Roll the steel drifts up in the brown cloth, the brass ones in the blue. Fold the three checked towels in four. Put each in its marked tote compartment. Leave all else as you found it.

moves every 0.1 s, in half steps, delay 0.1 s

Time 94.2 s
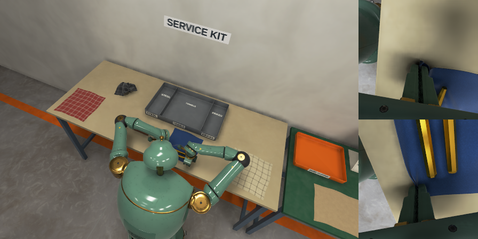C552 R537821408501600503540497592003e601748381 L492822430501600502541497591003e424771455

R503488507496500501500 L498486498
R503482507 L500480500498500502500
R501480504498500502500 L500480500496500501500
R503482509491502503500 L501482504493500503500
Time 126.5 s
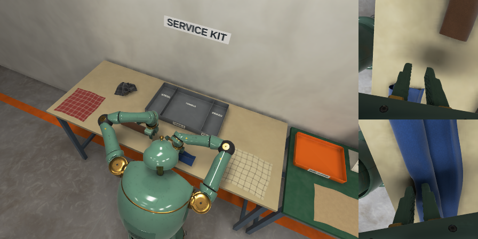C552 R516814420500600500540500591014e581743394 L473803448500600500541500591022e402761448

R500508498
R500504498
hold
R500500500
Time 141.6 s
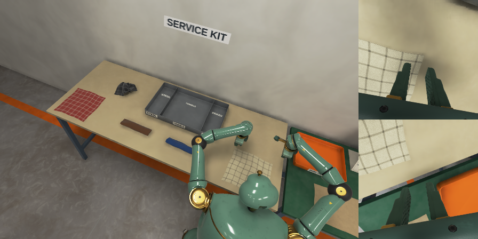C552 R684775406524596516542475587027e702727332 L617794436508598516536482592025e547760413

R527474486488502474500 L459444504525488486500
R527472486488502474500e472484508 L459444502527488486500
R527472486488502474500e478490509 L459444502526488488500
R527474486488502474500e478492511 L461444504524488488500
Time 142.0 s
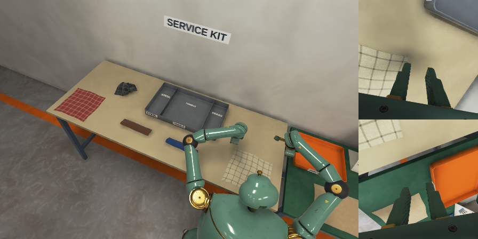C552 R690770403542591507539475589027e695722333 L609782437516592536524461589025e534757411

R524474488490502476500e479490507 L461448504522488487500
R513482492494500485500e486492502 L476468500513492492500
R505492497497500493500e494498501 L492488499
hold
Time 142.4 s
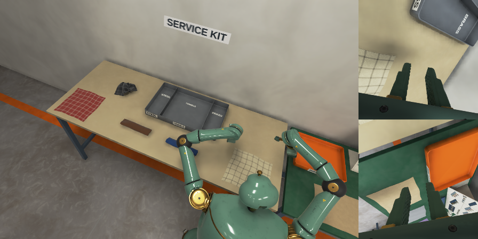C552 R694766401554584501536476590027e691720334 L602773438520585549515448584025e524754409

hold
R489534504500500512500 L518528499491506507500
R480568511500500524500 L536556500480510513500
R481586517499502530500 L548572504473512514500
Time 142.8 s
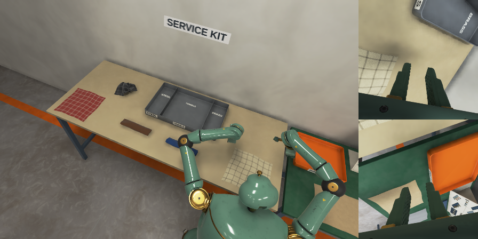C552 R692771402549587501537478590027e692721335 L605777438518588544519453586025e526754409

R477584517501502533500 L546568503473512514500
R473578514501502533500 L542566501473512514500
R476578512501500531500 L543566499476512512500
R477580515499500530500 L542566501476514512500
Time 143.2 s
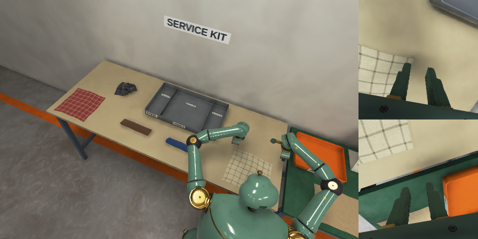C552 R688789406528596500543488590027e700733340 L615793439511597524531474591025e539759413

R475578516499500530500 L542566501475514514500
R475578516501502531500 L542564501475512514500
R477574515501502531500 L540560500476510512500
R487556508499500520500 L526548500485506508500
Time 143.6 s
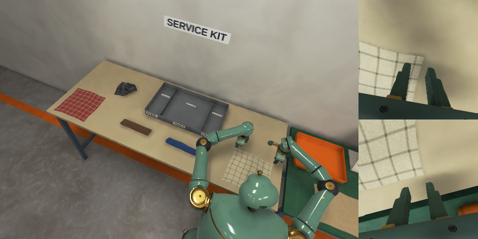C552 R683806410506600499545498589027e706747344 L624807439502600504542496591025e555766413

R495538503499500508500 L508534499493502503500
R496526499497500504500 L498526498496500499500
R498524500 L500524500498500500500
R502516500498500500500 L500516500
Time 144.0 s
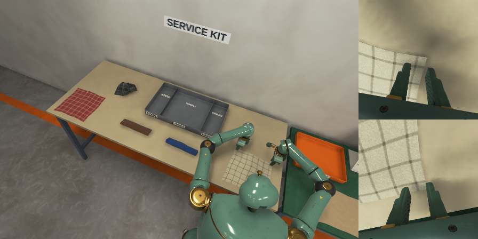C552 R681815411499600497545503589027e708754345 L627815439499600497543503590025e562770412

L500504498500500500500
hold
hold
R501514494504500499497 L499512496504500499500
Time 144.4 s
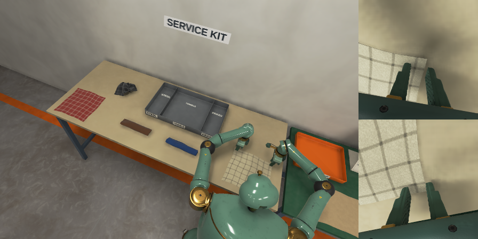C552 R682816411499600497545503589027e708755346 L627817439499600497544503590025e562772412

R502526490506500499500 L497524491507500497500
R501522492504500499500 L499522492
R500510498 L500512498
R500506498 L498506500
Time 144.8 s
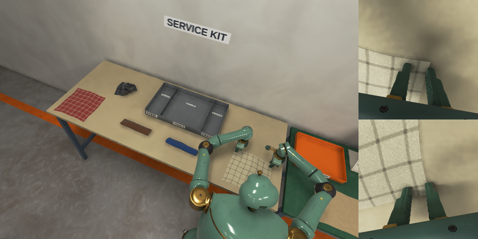C552 R682820410500600500545500589024e710758344 L627821438500600500544500590025e559775413

R500506498 L498506498
L500504498502500500497
L500502498500500500496
hold
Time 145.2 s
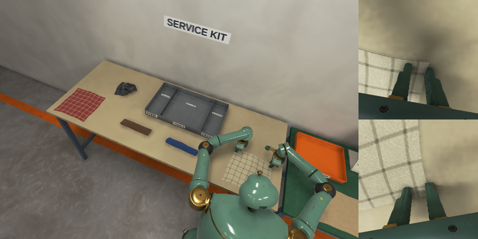C552 R682821410500600500545500589024e710758344 L627822438500600500544500590021e559775412

hold
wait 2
R498504498500500500495 L500502498500500500497
R499504496500500500490 L498502498500500500492
L498502498
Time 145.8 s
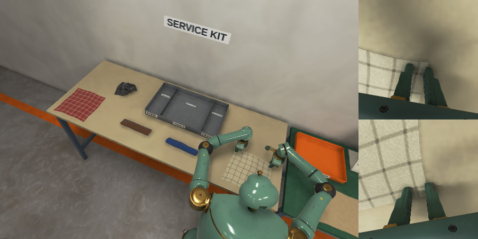C552 R682821410500600500545500589019e710758344 L627822438500600500544500590019e559775413

R498504498500500500496 L498502498500500500496
R499504496 L499502496
R499504496500500500497 L499502496500500502497
R499504496 L499502496
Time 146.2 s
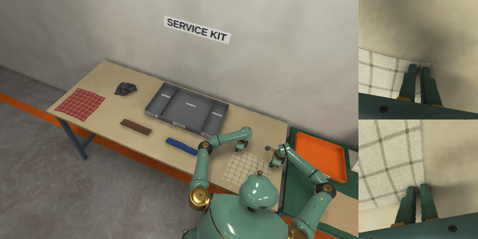C552 R682821409500600501545499589010e711758344 L626822438500600500544500590009e559775413

R499504496498500500495 L498502498500500500495
R499504496 L497502495
R499504496
hold
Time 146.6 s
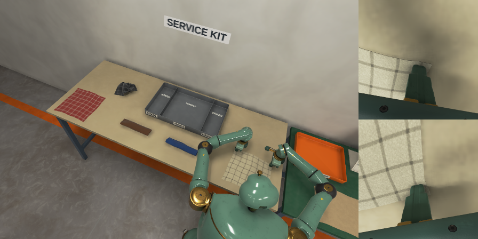C552 R681821409500600500545500589000e711758344 L626822437500600500544500590000e558775413

hold
hold
R500496498498500502500 L500494500498500502500
R500490498496500501518 L500488500496500501518
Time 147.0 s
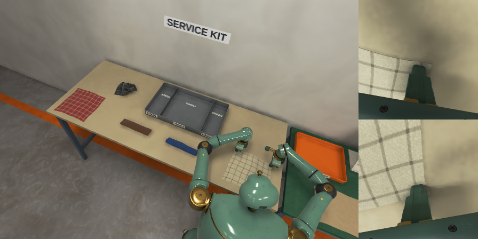C552 R681821409500600500545500589000e711758344 L626821437500600500544500590000e558775413

R500490498496500501500
R498494498498500502536 L500494500498500502536
hold
R500500498498500500500 L502500500498500502500
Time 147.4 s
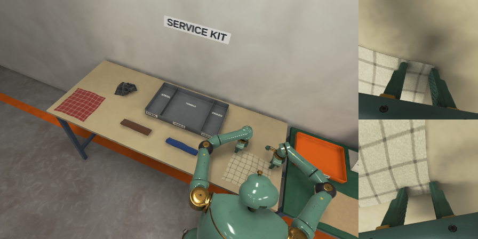C552 R681819409499600498545503589036e710757344 L626820437499600498544503590036e560774412

R500502498 L500504500
R498506498 L500506500
R498508498 L500508498
R500508498 L498508498
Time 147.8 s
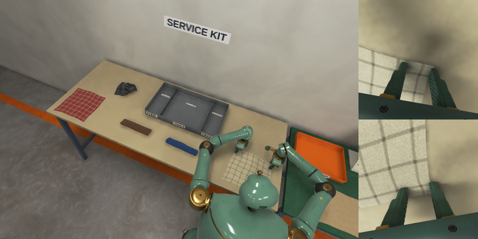C552 R681821408499600497545503589036e710757344 L626821438498600497544504590036e561774412

hold
L500506500
R500506500
hold
L500504500
R500500498 L500500500
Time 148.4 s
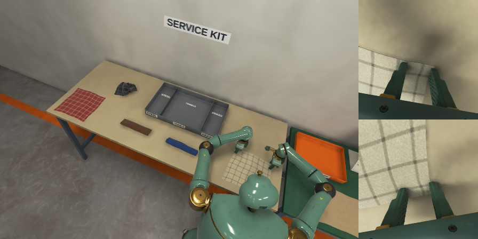C552 R681821408499600497545503589036e710758344 L626821437499600497544503590036e560775412

R500496500 L500494500
R501494504 L500494502500500500500
R503496507502500500500 L501496504
R501502504 L501504504
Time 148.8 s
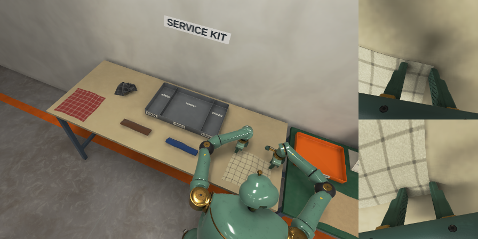C552 R682820409499600497545503589036e710757345 L626821438498600497544504590036e561774412

R500508500500500500495 L502508502500500500495
R498508498 L500506498
R498504498500500500491 L499504496500500500496
R499504496
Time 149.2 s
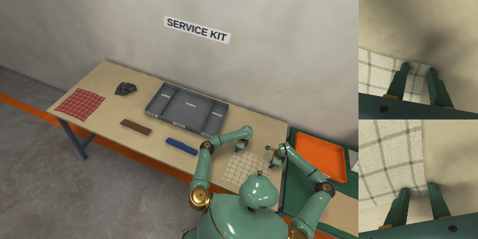C552 R682821410499600498545502589031e710758345 L627822438499600497544503590031e561775412

R499504496500500500495 L498504498500500500495
hold
R499504496498500500495 L497504495500500500495
hold
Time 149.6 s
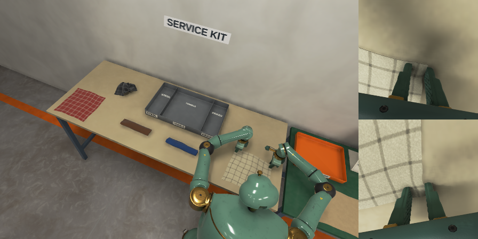C552 R682821409499600498545502589023e710758344 L627822438499600498544503590022e561775412

R499504496500500500495 L496504497500500500495
R499504496 L498504498
R499504496500500502496 L499504496498500500497
hold
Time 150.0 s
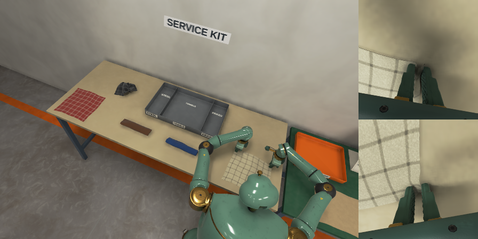C552 R681821409499600498545502589013e710758344 L626822438499600498544502590013e560775412

R499504496498500500497 L496504497500500502497
L496504497
R499504496 L496504497500500500495
L499504496
